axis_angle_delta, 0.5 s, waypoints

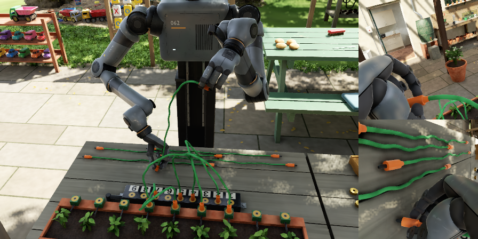R 438 -127 37, 60 2 -80, -33 92 -23, 10, tips 17 33 124, 25 60 125, 6 58 125, -13 40 67. L 566 62 459, 25 -45 -86, -94 10 -33, 0, tips 17 -34 106, 25 -56 108, 6 -45 63, -14 -43 56. Base. Camera 1343 85 879, -82 -10 -56, -10 99 -4

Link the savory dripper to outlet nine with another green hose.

right position: 0.0 0.0 0.0; gripper: 0.0; thumb: 0.2 1.7 -0.5; index: -0.1 -0.9 -0.2; middle: 0.0 -0.7 -0.3; ring: 0.0 0.0 -0.3
left position: 0.0 0.0 0.0; gripper: 0.0; thumb: 0.4 -1.3 -0.6; index: -0.1 1.3 -0.9; middle: 0.0 0.0 0.0; ring: 0.0 0.0 0.0
base: 0.0 0.0 0.0
